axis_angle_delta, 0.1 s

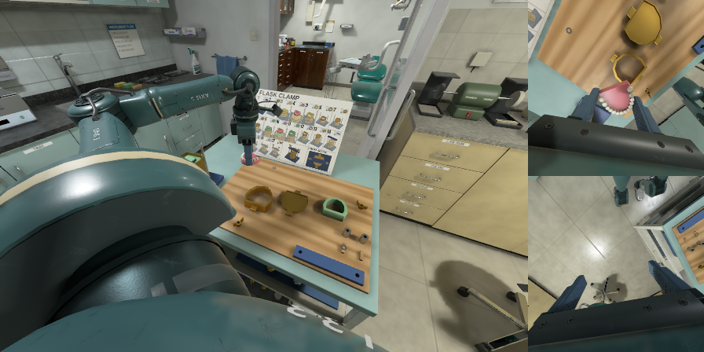R 384 -244 326, 0 0 -100, 0 100 0, 110. L 356 466 190, 1 0 -100, -62 -78 0, 58. Base. Head 50 40. Camera 83 65 516, 49 59 -65, 77 -64 0

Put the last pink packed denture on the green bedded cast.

right position: 0.0 0.0 0.0
left position: -3.1 5.2 1.8; rotation: 0.04 0.05 1.00 8.0; gripper: 5.3
base: 0.0 0.0 0.0
